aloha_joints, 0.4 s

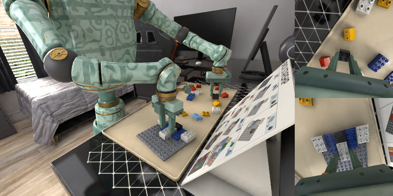R joints 54 3 -77 68 79 -100 9, 442 10 46, 0 0 -100, 99 -10 0, 35. L joints 35 53 -49 79 86 -88 -13, 438 421 41, 0 0 -100, -83 -56 0, 30. Torso joints 389. Base. Camera 730 -321 372, -69 59 -42, 67 74 -7
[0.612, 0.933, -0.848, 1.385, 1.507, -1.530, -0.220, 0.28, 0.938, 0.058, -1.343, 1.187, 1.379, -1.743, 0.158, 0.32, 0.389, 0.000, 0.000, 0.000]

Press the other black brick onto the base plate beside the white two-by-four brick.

[0.662, 0.934, -0.883, 1.564, 1.546, -1.666, -0.063, 0.19, 0.943, 0.224, -1.326, 1.417, 1.463, -1.837, 0.234, 0.32, 0.389, 0.000, 0.000, 0.001]
